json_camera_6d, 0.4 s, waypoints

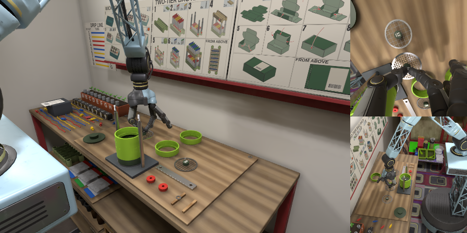R -134 47 957, 2 92 38, 92 -17 35, 0, tips 0 -14 176, 30 106 171, 0 9 179, -30 106 171. Base. Camera 1275, -2 -93 -38
{"arm": {"position": [-0.134, 0.047, 0.957], "rotation": [-0.389, -0.342, 0.855, 0.921, -0.166, 0.353], "gripper": 0.000, "thumb": [0.000, -0.014, 0.176], "index": [0.030, 0.106, 0.171], "middle": [0.000, 0.009, 0.179], "ring": [-0.030, 0.106, 0.171]}, "base": [0.000, 0.000, 0.000]}

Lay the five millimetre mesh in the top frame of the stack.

{"arm": {"position": [-0.122, -0.021, 0.896], "rotation": [-0.388, -0.340, 0.856, 0.921, -0.164, 0.353], "gripper": 0.000, "thumb": [0.000, -0.001, 0.170], "index": [0.030, 0.097, 0.175], "middle": [0.000, -0.015, 0.167], "ring": [-0.030, 0.099, 0.175]}, "base": [0.000, 0.000, 0.000]}
